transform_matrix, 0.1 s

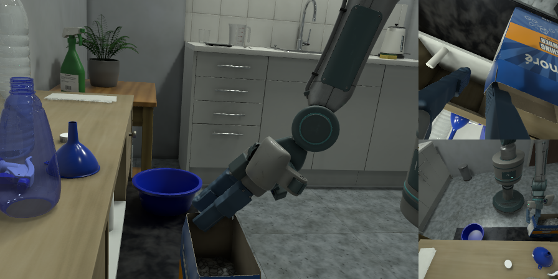R 714 140 673, 68 -9 -72, 0 99 -13, 36. Camera 818 731 994, -17 -95 -28, -99 15 8
matrix: -0.731 0.001 0.682 0.714 -0.087 0.992 -0.094 0.140 -0.677 -0.128 -0.725 0.673; gripper: 0.036

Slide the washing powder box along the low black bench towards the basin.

matrix: -0.730 0.001 0.683 0.715 -0.087 0.992 -0.094 0.139 -0.678 -0.128 -0.724 0.670
